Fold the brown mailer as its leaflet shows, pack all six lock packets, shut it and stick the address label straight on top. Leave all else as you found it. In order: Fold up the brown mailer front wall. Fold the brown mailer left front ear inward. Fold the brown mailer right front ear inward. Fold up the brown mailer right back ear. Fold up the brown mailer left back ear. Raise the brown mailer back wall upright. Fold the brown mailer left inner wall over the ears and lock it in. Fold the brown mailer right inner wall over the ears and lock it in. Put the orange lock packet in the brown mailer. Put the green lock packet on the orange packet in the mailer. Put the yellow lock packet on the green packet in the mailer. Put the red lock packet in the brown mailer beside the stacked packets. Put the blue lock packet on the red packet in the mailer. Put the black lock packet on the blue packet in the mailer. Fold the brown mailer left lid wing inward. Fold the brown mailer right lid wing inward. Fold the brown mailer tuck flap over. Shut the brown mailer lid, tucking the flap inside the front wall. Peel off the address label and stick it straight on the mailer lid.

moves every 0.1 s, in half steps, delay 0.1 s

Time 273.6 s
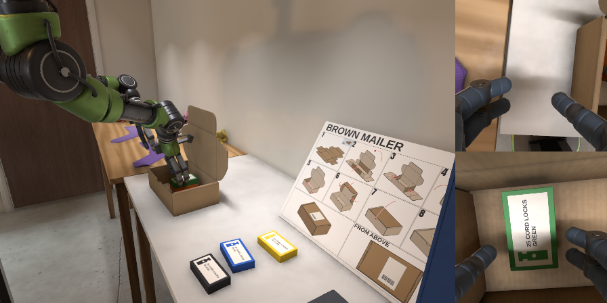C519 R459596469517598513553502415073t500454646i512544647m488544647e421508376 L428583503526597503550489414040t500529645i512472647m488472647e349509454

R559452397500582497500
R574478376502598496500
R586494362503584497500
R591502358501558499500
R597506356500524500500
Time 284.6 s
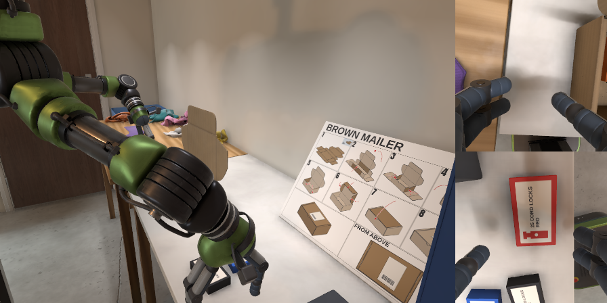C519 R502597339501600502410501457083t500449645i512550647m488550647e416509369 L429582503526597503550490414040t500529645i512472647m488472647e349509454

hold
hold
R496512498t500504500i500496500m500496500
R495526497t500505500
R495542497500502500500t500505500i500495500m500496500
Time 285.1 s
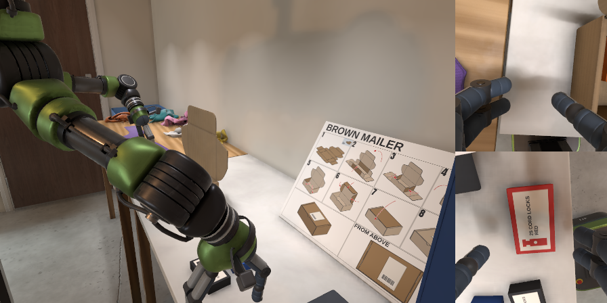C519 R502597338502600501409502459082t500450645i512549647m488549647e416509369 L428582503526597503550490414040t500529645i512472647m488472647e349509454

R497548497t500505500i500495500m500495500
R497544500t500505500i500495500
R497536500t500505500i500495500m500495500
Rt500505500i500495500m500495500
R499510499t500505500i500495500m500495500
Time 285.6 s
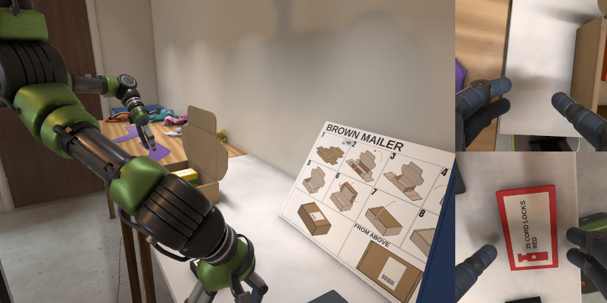C519 R502606337502600501409502459067t500458645i512542647m488543647e419509367 L428582503526597503550490414040t500529645i512472647m488472647e349509454

Rt500505500i500495500m500495500
Rt500505500i500495500m500495500
Rt500505500i500495500m500495500
Rt500505500i500495500m500495500
Rt500505500i500495500m500495500
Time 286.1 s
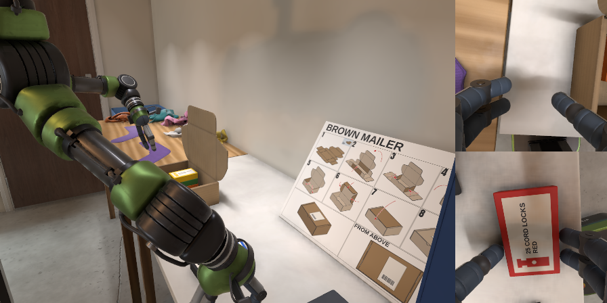C519 R502607337502600501409502459053t500465646i512535647m488536647e420509367 L428582503526597503550490414040t500529645i512472647m488472647e349509454

Rt500502500i500499500m500495500
Rt500503499i500497499m500498499
R499494501t500508498i500494499m500494499
R497464505500498500500t500513497i500490498m500491498
R492434518500490500500t500514497i500489498m500490498
R480426555500460500500m500489498
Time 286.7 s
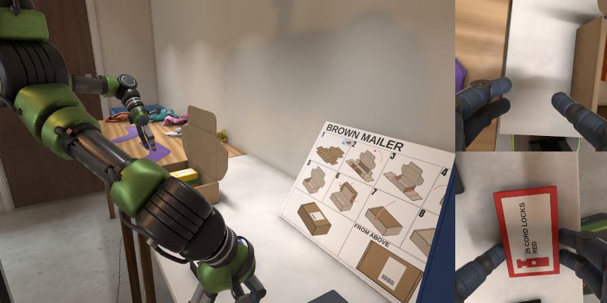C519 R502605338502600501409502459047t500468645i512532647m488533647e419509367 L428582503526597503550490414040t500529645i512472647m488472647e349509454

R466438597500426500500i500488498
R455456633500400500500
R451466650500386500500
R448472658501382501500
R446474660501380501500
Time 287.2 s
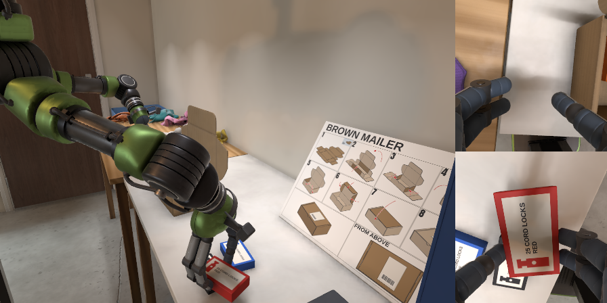C519 R496594358501600500442501418047t500469645i512532647m488532647e410508372 L428582503526597503550490414040t500529645i512472647m488472647e349509454

R445476661504384502500
R445476661504392502500
R441478659504418502500
R438478659503444500500
R434478657503466500500
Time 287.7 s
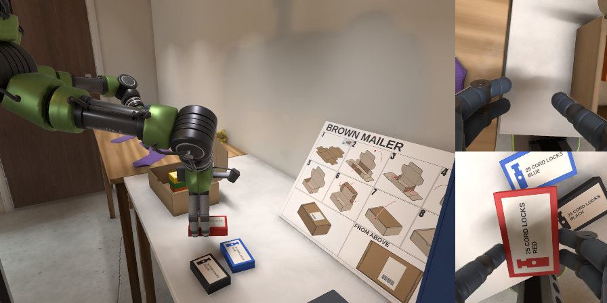C519 R485590390500600501509501400046t500469645i512532647m488532647e405508368 L428582503526597503550490414040t500529645i512472647m488472647e349509454

R432478659503474500500
R431478657503478500500
R431480657504478502500
R432482659504476502500
R432486659504470502500
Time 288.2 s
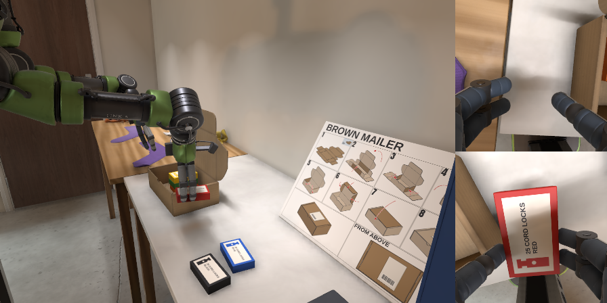C519 R473586420500600500527500404046t500469645i512532647m488532647e404508362 L428582503526597503550490414040t500529645i512472647m488472647e349509454

R431492660503458500500
R433496653503452500500
R448498613503460500500
hold
hold
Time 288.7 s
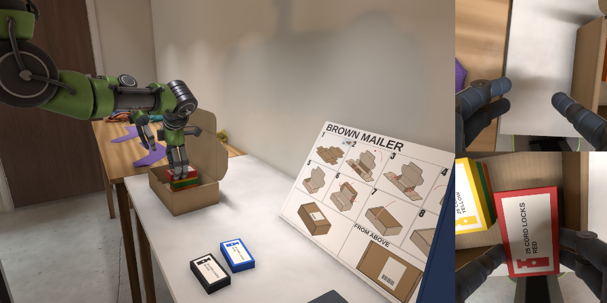C519 R461585448500600500551500414046t500469645i512532647m488532647e416509367 L428582503526597503550490414040t500529645i512472647m488472647e349509454

hold
hold
R500498500501500501500
hold
hold
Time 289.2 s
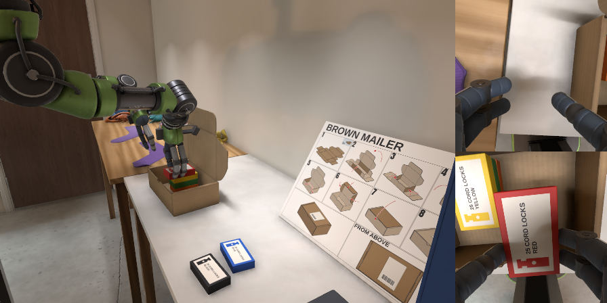C519 R460585450499600502553502415046t500469645i512532647m488532647e417509368 L428582503526597503550490414040t500529645i512472647m488472647e349509454

R499536501
R499574501
R499606499500498500500
R499612499
R500592497
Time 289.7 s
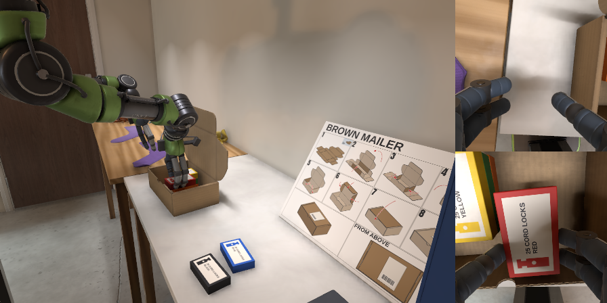C519 R460596450499600501553502415046t500469645i512532647m488532647e419509371 L428582503526597503550490414040t500529645i512472647m488472647e349509454

R499564499
R497534497
hold
hold
hold
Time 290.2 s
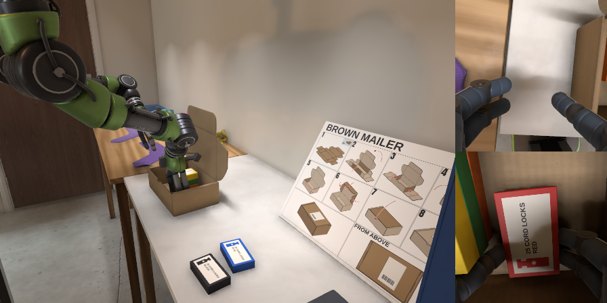C519 R460606450499600502553502416046t500469645i512532647m488532647e423508376 L428582503526597503550490414040t500529645i512472647m488472647e349509454

R499500499
hold
Rt500509498i500491498m500492498
Rt500503500i500497500m500497500
Rt500499500i500501500m500501500
Rt500498500i500502500m500502500
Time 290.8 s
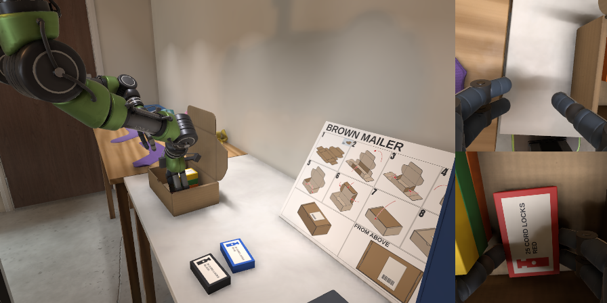C519 R460606450499600502553502415047t500468645i512532647m488533647e423508376 L428582503526597503550490414040t500529645i512472647m488472647e349509454

Rt500497500i500503500m500503500
Rt500496500i500504500m500504500
Rt500494500i500505500m500505500
hold
Rm500502500
hold
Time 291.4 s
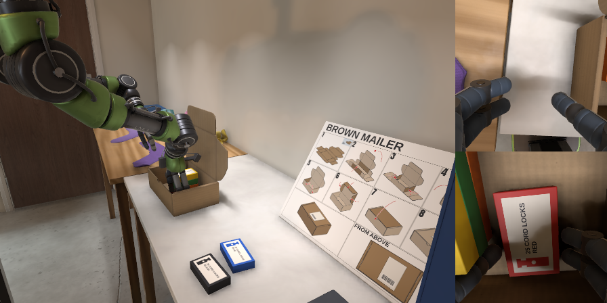C519 R460606450499600502553502415060t500461645i512538647m488538647e423508376 L428582503526597503550490414040t500529645i512472647m488472647e349509454

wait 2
R499456499t500492500i500508500m500508500
R500412497500502500500t500489500i500511500m500511500
R505378490500506500500
R514376477497518500500
R537410443496544501500
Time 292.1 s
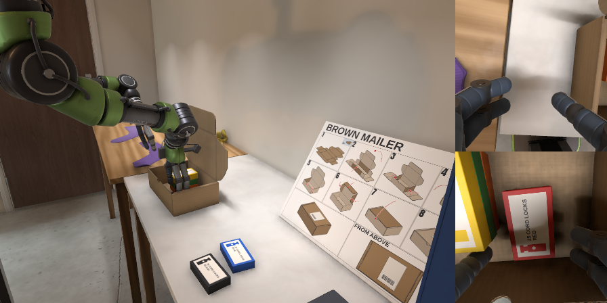C519 R460597450499600502553502415080t500451645i512548647m488548647e420509372 L428582503526597503550489414040t500529645i512472647m488472647e349509454

R564450409494572502500
R582486382494594502500
R591504371494604502500
R592516368493602501500
R590522367493596501500
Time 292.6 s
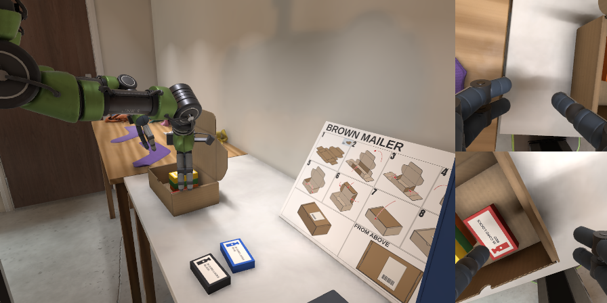C519 R472586434497600499511500401083t500449645i512550647m488550647e411508363 L428582503526597503550489414040t500529645i512472647m488472647e349509454

R590528367492592499500
R590532367492592499500
R592536368492600499500
R593536370492608499500
R593536370490614501500
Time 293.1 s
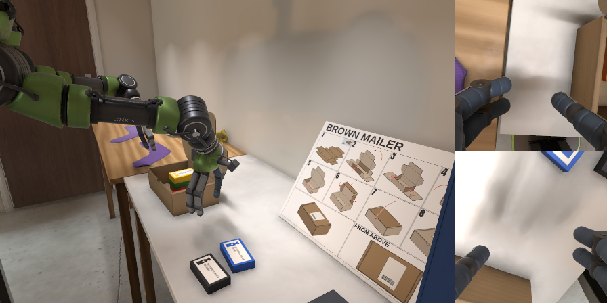C519 R490591409494600498449495414083t500449645i512550647m488550647e407508365 L428582503526597503550489414040t500529645i512472647m488472647e349509454

R591532377490612501500
R566522409492584499500
R540512446
hold
hold
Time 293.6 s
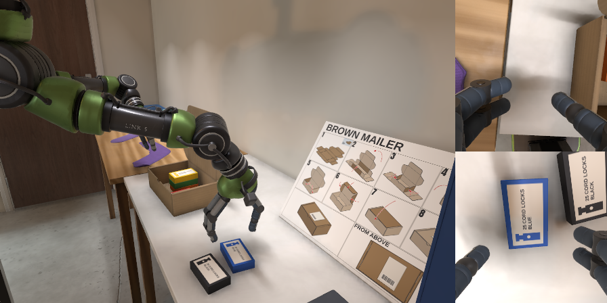C519 R505597388491600498408491462083t500449645i512550647m488550647e414509368 L428582503526597503550490414040t500529645i512472647m488472647e349509454

hold
hold
R497512500t500505500i500496500m500496500
R497528500t500506500m500495500
R497542500i500496500
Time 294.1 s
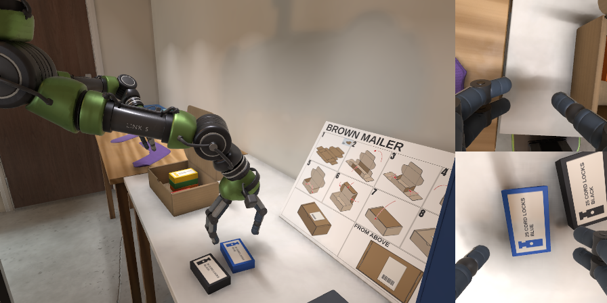C519 R506597387492600497407491465082t500450645i512549647m488549647e415509368 L428582503526597503550490414040t500529645i512472647m488472647e349509454

R497548500t500505500i500495500m500495500
R497544500t500505500m500495500
R499536499t500505500i500495500m500495500
R499522499t500505500i500495500m500495500
Rt500505500i500495500m500495500
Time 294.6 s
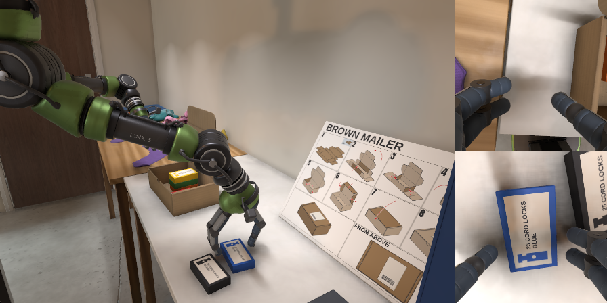C519 R505606387492600497407491465067t500458645i512543647m488542647e418509369 L428582503526597503550490414040t500529645i512472647m488472647e349509454

Rt500505500i500495500m500495500
Rt500505500i500495500m500495500
Rt500505500i500495500m500495500
Rt500505500i500495500m500495500
Rt500505500i500495500m500495500
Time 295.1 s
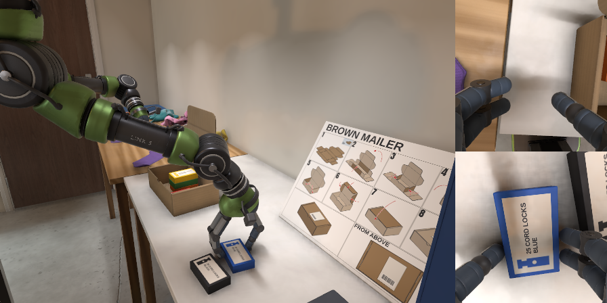C519 R505607387492600497407491465052t500466645i512536647m488535647e419509369 L428582503526597503550490414040t500529645i512472647m488472647e349509454

Rt500499500i500495500m500499500
Rt500503499i500497499m500497499
R497494500t500509498i500494498m500493498
R496466504t500515497i500491498m500490498
R489434512500494500500
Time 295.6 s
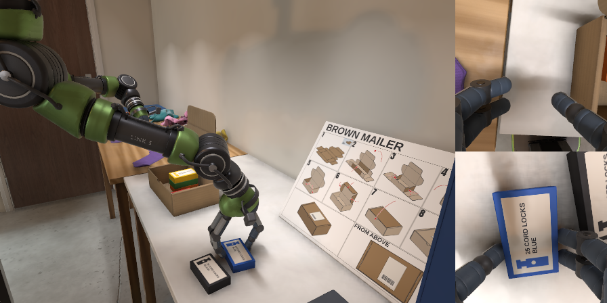C519 R505607387492600497407491465048t500467645i512532646m488532646e419509369 L428582503526597503550490414040t500529645i512472647m488472647e349509454

R466422543500466500500t500514497i500490498m500490498
R439428578500434500500
R417442608500408500500m500489498
R407450625501396501500
R404454630503396500500
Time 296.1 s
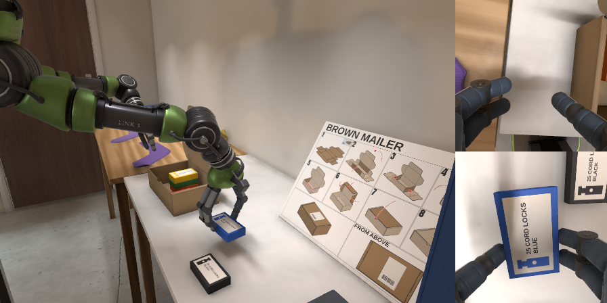C519 R497594399494600493423491436047t500469645i512532646m488532646e410509366 L428582503526597503550490414040t500529645i512472647m488472647e349509454

R403458632503398500500
R401460633503400500500
R400462631501398501500
R398470633503394503500
R400478634501390504500
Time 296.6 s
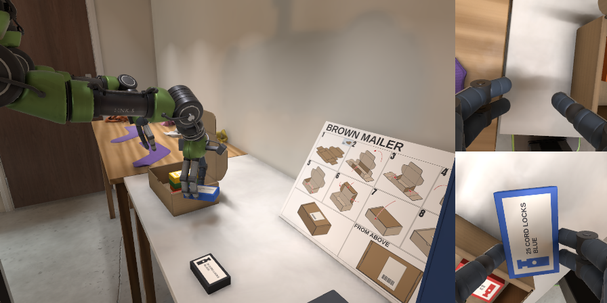C519 R478586425500600490481490402047t500469645i512532646m488532646e408508362 L428582503526597503550490414040t500529645i512472647m488472647e349509454

R400490637501386504500
R407496633503388503500
R430500599503416503500
R458500558503450503500
hold
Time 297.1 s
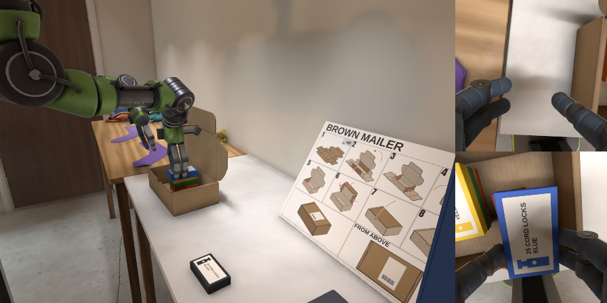C519 R462585449505600492548490413047t500469645i512532646m488532646e417509369 L428583503526597503550490414040t500529645i512472647m488472647e349509454

hold
R497498500
hold
R499504499
R499530499
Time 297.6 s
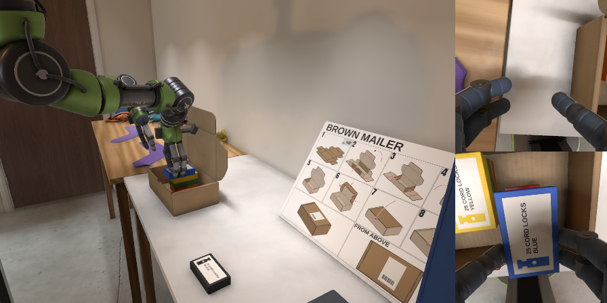C519 R460585450504600493553491416047t500469645i512532646m488532646e419509370 L428582503526597503550490414040t500529645i512472647m488472647e349509454

R499558499
R497580497
R499582499
R499568499
R499546499
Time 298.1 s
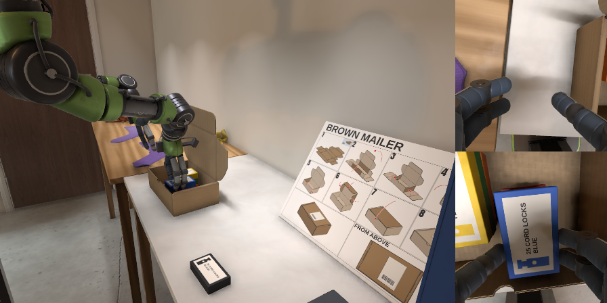C519 R460597450504600492553491416047t500469645i512532646m488532646e420509373 L428582503526597503550490414040t500529645i512472647m488472647e349509454

R497526497
hold
hold
hold
hold
Rt500507498i500495499m500495499
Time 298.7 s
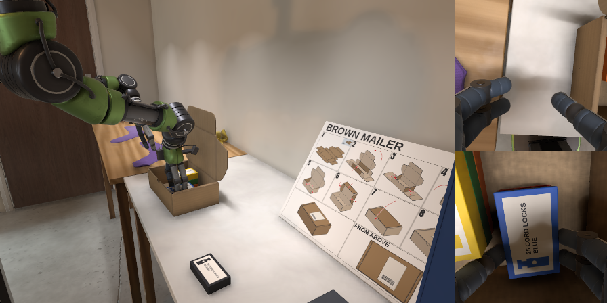C519 R460601450504600493553492416047t500468645i512533646m488533646e422509375 L428582503526597503550490414040t500529645i512472647m488472647e349509454

Rt500499500i500499500m500499500
Rt500498500i500502500m500502500
Rt500498500i500503500m500503500
Rt500497500i500504500m500504500
Rt500494500i500505500m500505500
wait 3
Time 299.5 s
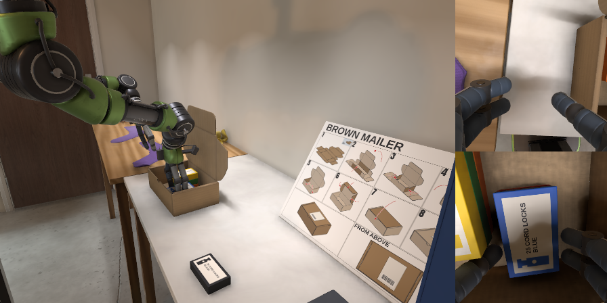C519 R460601450504600493553492416059t500462645i512538646m488538646e422509375 L428582503526597503550490414040t500529645i512472647m488472647e349509454

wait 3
R500452500t500492500i500508500m500508500
R502410493500496500500t500489500i500511500m500511500
R511394461501472499500
R520414420501444499500
R536450380501414499500
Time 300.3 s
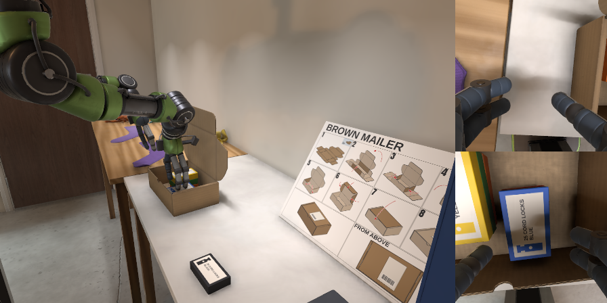C519 R461592449505600493556492417079t500451645i512548647m488548647e419509371 L428582503526597503550489414040t500529645i512472647m488472647e349509454

R544480354500402500500
R548502340493420498500
R550516336485450495500
R551524335479476489500
R555528336477484486500
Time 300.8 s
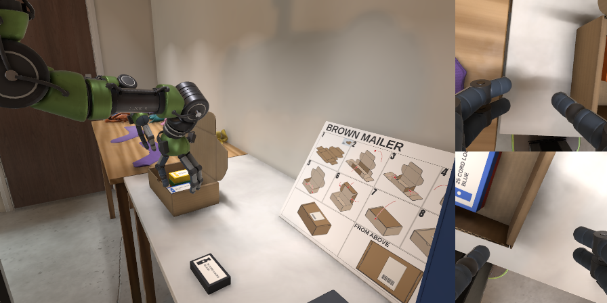C519 R469587423509599496589490456083t500450645i512549646m488550646e414509366 L428582503526597503550489414040t500529645i512472647m488472647e349509454

R561530337484460490500
R567530337492428499500
R572530337499402508500
R576530339502388514500
R576528339505382517500
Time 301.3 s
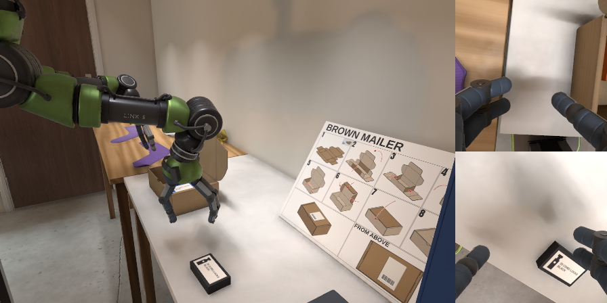C519 R482592392517598493598482488083t500449645i512549646m488550646e412509367 L428582503526597503550489414040t500529645i512472647m488472647e349509454

R570526347505386517500
R548518385502414514500
R524510431
hold
hold
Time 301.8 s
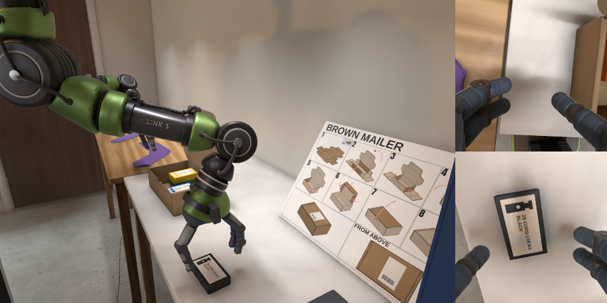C519 R495597367508600506586490550083t500449645i512549646m488550646e425509369 L429582503526597503550490414040t500529645i512472647m488472647e349509454

hold
hold
R499512501t500505500i500495500m500495500
R499526501500498500500t500506500
R496542501i500495500m500495500
